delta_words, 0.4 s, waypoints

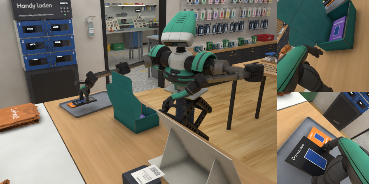R -391 627 1517, -3 100 1, -63 -3 78, 74, tips 15 4 125, 23 94 127, 6 93 125, -9 40 58, -21 39 53. L 191 556 1166, -15 98 -10, 95 12 -29, 96, tips 15 12 123, 23 -106 124, 6 -106 125, -10 -40 66, -21 -39 60. Base. Camera 706, -1 35 94, 100 2 0

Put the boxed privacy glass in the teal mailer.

R up 6 tipaway 0 close 15t500531496i499491501m500479497r499503498l500501499 L right 0t500500500i500500500m500500500r500500500l500500500
